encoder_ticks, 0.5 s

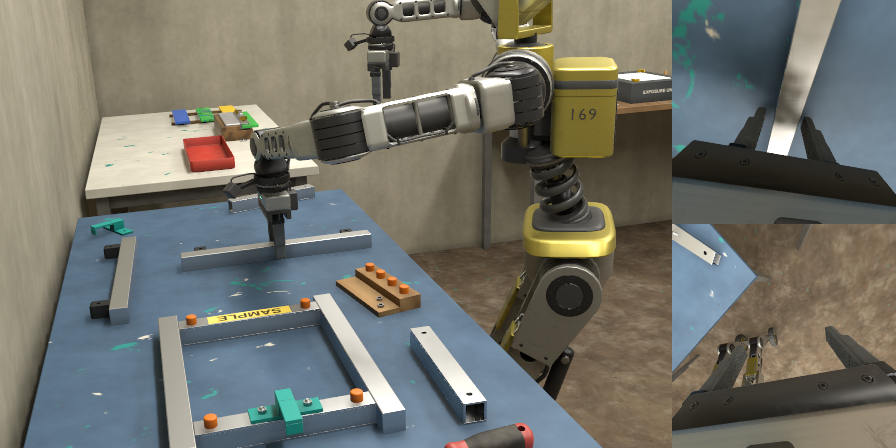R joints -26 116 29 98 113 -87 20, 404 -403 228, 0 0 -100, 0 -100 0, 110. L joints 83 33 -98 82 -94 78 -101, 504 166 21, -1 0 -100, 49 -87 0, 50. Torso joints 422. Base. Camera -9 1534 533, 26 -92 -31, -96 -26 -5
1752,3370,2377,3168,3336,1058,2277,110,2993,2424,936,2981,978,2936,899,50,422,0,0,2048

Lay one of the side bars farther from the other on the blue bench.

1752,3370,2377,3168,3336,1058,2277,110,2994,2423,935,2985,974,2936,904,19,422,0,0,2048
